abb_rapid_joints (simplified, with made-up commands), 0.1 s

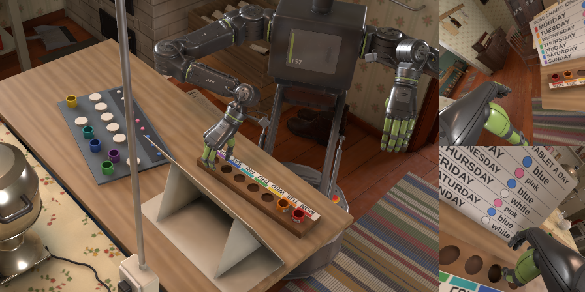R joints 82 44 -89 118 48 -100 106, 471 -206 78, 0 0 -100, 81 -58 0, 44, tips 14 17 124, 24 76 125, 7 77 125, -10 40 66, -22 39 59. L joints 93 61 -59 120 77 -98 54, 437 246 285, 0 0 -100, -100 0 0, 96, tips 15 12 123, 21 -106 124, 4 -106 125, -13 -107 122, -28 -104 102. Torso joints 337. Base. Camera 1689 77 1262, -72 -17 -67, -26 96 4
T_ROB_R: MoveAbsJ [82.3,44.3,-89.4,117.6,47.7,-100.3,106.3], v10, fine, tool0;
T_ROB_R: g_MoveTo 44.4;
T_ROB_R: Set_thumb [14.5,17.2,123.8];
T_ROB_R: Set_index [24.1,76.2,124.8];
T_ROB_R: Set_middle [6.7,77.0,125.0];
T_ROB_R: Set_ring [-9.6,40.0,65.9];
T_ROB_R: Set_little [-21.6,39.0,59.0];
T_ROB_L: MoveAbsJ [92.7,60.9,-58.6,119.7,76.6,-98.3,53.5], v10, fine, tool0;
T_ROB_L: g_MoveTo 96.0;
T_ROB_L: Set_thumb [15.1,12.0,123.1];
T_ROB_L: Set_index [21.1,-105.7,124.2];
T_ROB_L: Set_middle [4.0,-106.2,125.3];
T_ROB_L: Set_ring [-12.5,-106.9,121.5];
T_ROB_L: Set_little [-28.1,-104.4,102.2];
Set_torso [337.2];
Set_base [0.0,0.0,0.0];

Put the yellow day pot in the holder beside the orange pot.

T_ROB_R: MoveAbsJ [82.9,54.1,-90.1,122.6,47.9,-97.8,104.1], v400, fine, tool0;
T_ROB_R: g_MoveTo 44.5;
T_ROB_R: Set_thumb [14.6,17.1,123.9];
T_ROB_R: Set_index [24.1,75.6,124.7];
T_ROB_R: Set_middle [6.7,77.8,124.5];
T_ROB_R: Set_ring [-9.6,39.9,65.5];
T_ROB_R: Set_little [-21.5,39.0,58.3];
T_ROB_L: MoveAbsJ [92.7,60.9,-58.6,119.7,76.7,-98.4,53.5], v10, fine, tool0;
